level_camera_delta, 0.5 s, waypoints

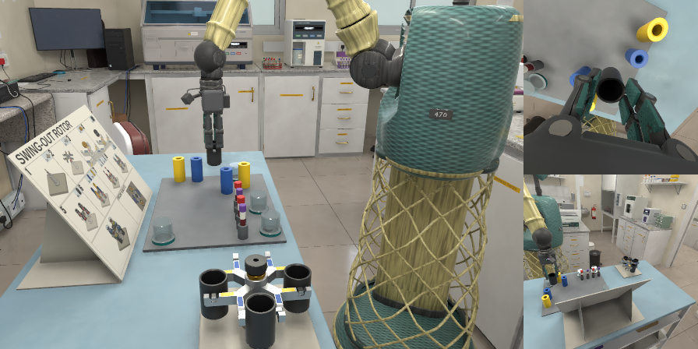R -139 324 1093, 0 100 0, -20 0 98, 41. Camera 475, 0 37 93, 100 -1 0

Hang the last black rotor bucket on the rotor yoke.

R524457398500466499491
